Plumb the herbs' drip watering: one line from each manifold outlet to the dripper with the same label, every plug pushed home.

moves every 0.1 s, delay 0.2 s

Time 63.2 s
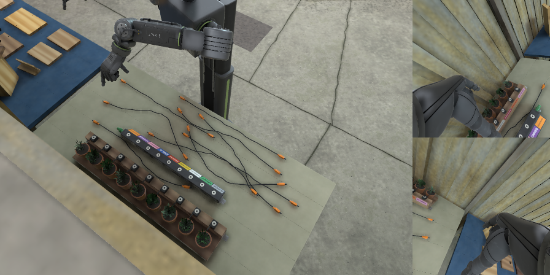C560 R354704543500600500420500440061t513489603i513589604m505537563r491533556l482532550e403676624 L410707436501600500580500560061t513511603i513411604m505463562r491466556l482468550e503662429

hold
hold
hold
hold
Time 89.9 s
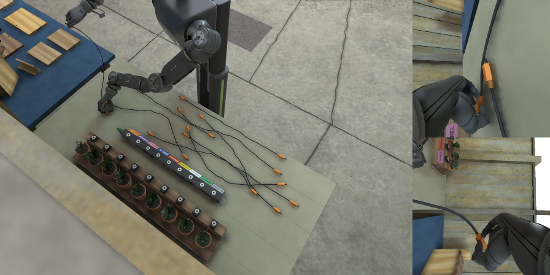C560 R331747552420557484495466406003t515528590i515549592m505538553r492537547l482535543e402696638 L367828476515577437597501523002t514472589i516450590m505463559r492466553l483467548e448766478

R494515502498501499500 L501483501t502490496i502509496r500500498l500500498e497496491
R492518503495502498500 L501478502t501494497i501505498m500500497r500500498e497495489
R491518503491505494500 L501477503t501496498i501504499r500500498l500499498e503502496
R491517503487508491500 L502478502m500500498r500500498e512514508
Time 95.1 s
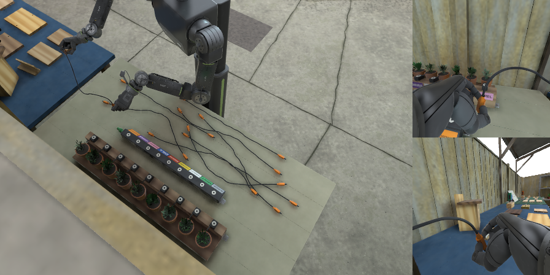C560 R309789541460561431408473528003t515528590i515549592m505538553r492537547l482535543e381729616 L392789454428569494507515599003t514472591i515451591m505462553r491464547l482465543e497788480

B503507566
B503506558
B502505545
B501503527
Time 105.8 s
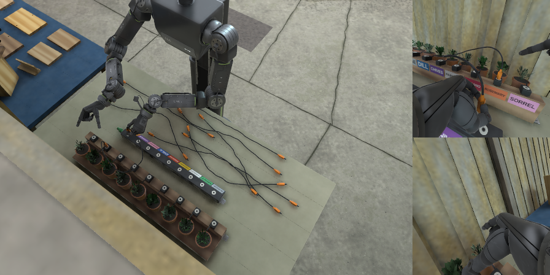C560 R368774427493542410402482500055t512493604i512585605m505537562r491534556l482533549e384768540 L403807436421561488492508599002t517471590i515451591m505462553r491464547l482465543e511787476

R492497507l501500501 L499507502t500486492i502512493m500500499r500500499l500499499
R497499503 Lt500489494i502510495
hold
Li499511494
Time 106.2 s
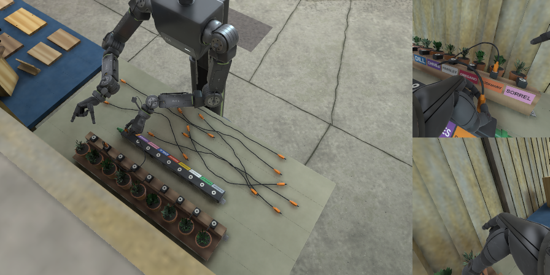C560 R364773430493542410402482500055t512493604i512585605m505537562r491534556l482533550e382767544 L401810437421561489492507599002t517471590i518451592m505462552r492464546l481464542e509787477

hold
hold
hold
hold
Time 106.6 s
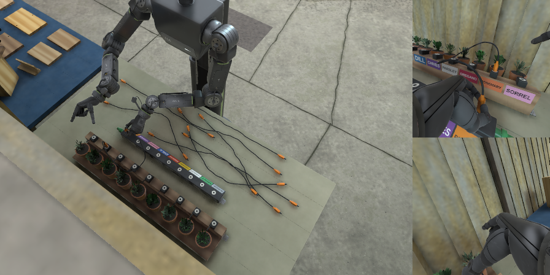C560 R364773430493542410402482500055t512493604i512585605m505537562r491534556l482533550e382767544 L402810437421561489492507599002t517471591i515451592m505462552r492464546l481464542e509787477

R502500500 L502499499
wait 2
R502499500
hold
Lt499489494i502510495m500500501r500500501l500501501
hold
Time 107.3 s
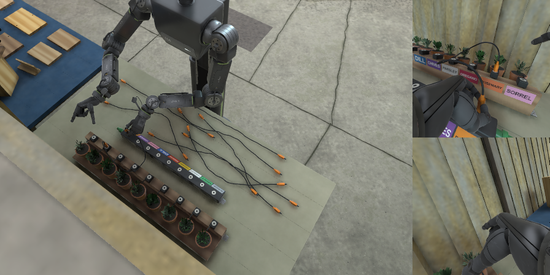C560 R364774430493542410402482500055t512493604i512585605m505537562r491534556l482533550e382767543 L402810437421561489492507599002t517471591i515451592m505462552r492464546l481464542e509787477

L501501501498500499500
L502503501494500498500
L502504502491500498500
L502505502492500498500
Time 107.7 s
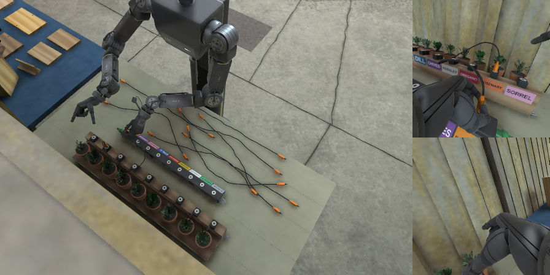C560 R364773430493542410402482500055t512493604i512585605m505537562r491534556l482533550e382767543 L402811437422561487492510599002t516471591i516451592m505462553r492464547l481465543e509787477

L501505501495500499500
L501505500
L501505500499500500500
L501505500
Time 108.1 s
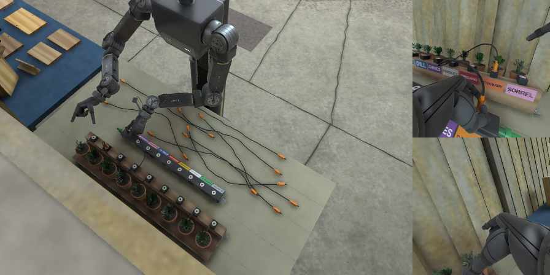C560 R364773430493542410402482500055t512493604i512585605m505537562r491534556l482533550e382767543 L402813437423562483492517598002t515471591i516451592m505462553r492464547l481465543e509787478

L501506501
L501507500t500487492i502513493
Lt500484490i503515491
L501503499t500482489i503517489
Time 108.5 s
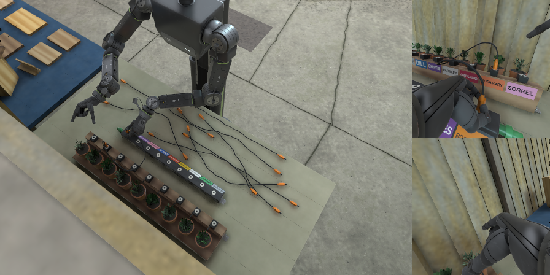C560 R364773430493542410402482500055t512493604i512585605m505537562r491534556l482533550e382767543 L402814437423562483492517598002t516471590i516451592m505462553r492464547l481465543e508787478

Lt500480487i503518487
Lt501478485i504520486
Lt501478484i504521485
hold
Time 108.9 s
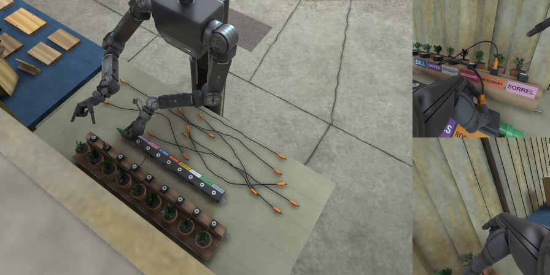C560 R364773430493542410402482500055t512493604i512585605m505537562r491534556l482533550e382767543 L402815437423561483492517598001t517471590i516451591m505462553r492464547l481465543e508787478

Li504521485
L502502500500500497500
L502503500500500494500
L502505500499500492500
L502506500498499493500
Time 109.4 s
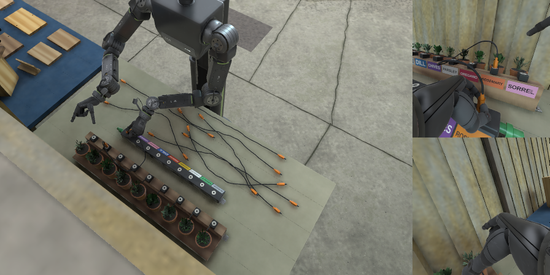C560 R364773430493542410402482500055t512493604i512585605m505537562r491534556l482533550e382767543 L402815437425563483492518598001t517470590i516451591m505462553r492464547l481465543e508787478

L502508500496499494500
L502510500495500495500
L502511500495500496500
L502511500496500497500
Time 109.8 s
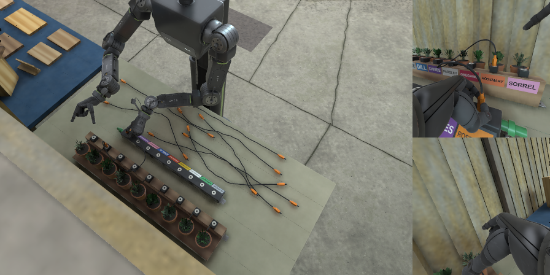C560 R364773430493542409402482500055t512493604i512585605m505537562r491534556l482533550e382767543 L402816437429568480493522597001t518470590i516451591m505462553r492464547l481465543e506787478

L503511500497499497500t498480486i505521484
L503512500498499497500t499480487
L503511499499499497500
L502511499
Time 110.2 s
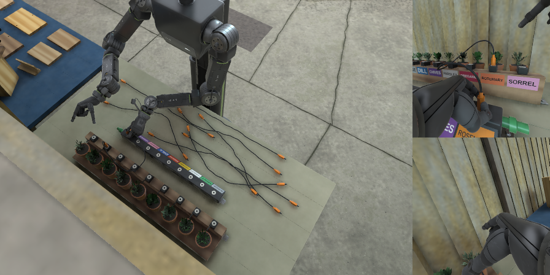C560 R364773430493542409402482500055t512493604i512585605m505537562r491534556l482533550e382767543 L402817437431569476494527596000t520469588i515450591m505462553r492464547l481465543e505787479

hold
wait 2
L502507500
L502504500t499485492i504517490
L501501500t499495498i501507498
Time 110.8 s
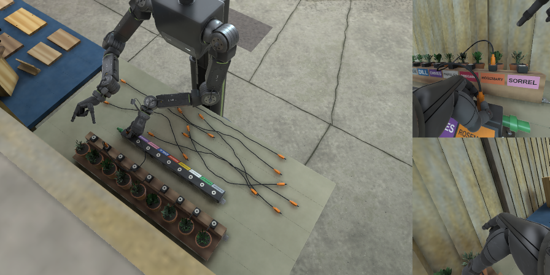C560 R364773430493542409402482500055t512493604i512585605m505537562r491534556l482533550e382767543 L402817437432569476494528596000t521469588i515451590m505462553r492464547l481465543e505787479

L501500500t500501500i500501500e500500497
L501499500500500500500t500501500i500499500
Lt500502500i500498500
L501499501t500502500i500498500
